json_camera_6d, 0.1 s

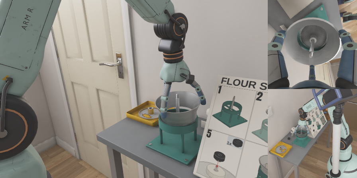R 146 45 694, 16 90 41, -97 6 25, 142, tips 0 -82 146, 72 40 146, -70 39 146. Base. Camera 457, -9 -94 -34
{"arm": {"position": [0.146, 0.045, 0.694], "rotation": [-0.198, 0.437, -0.877, -0.966, 0.062, 0.249], "gripper": 0.142, "thumb": [0.000, -0.082, 0.146], "index": [0.072, 0.040, 0.146], "middle": [-0.070, 0.039, 0.146]}, "base": [0.000, 0.000, 0.000]}

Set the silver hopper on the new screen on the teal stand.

{"arm": {"position": [0.143, 0.048, 0.692], "rotation": [-0.199, 0.437, -0.877, -0.966, 0.061, 0.249], "gripper": 0.132, "thumb": [0.001, -0.067, 0.150], "index": [0.055, 0.031, 0.152], "middle": [-0.053, 0.027, 0.151]}, "base": [0.000, 0.000, 0.000]}
